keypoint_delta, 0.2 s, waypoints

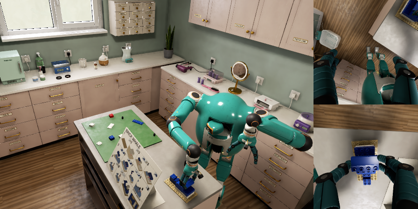R 230 1006 874, 0 100 1, -78 1 -63, 58, tips 0 -40 145, 12 34 146, -12 35 146. L 512 840 929, 0 100 0, -89 0 46, 126, tips 0 75 145, 12 -74 147, -12 -74 147. Base. Camera 1105, 3 50 86, 100 -5 0

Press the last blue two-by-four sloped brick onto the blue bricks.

R508514489486501488510499505t500525494i500479495m500479495 L500500500
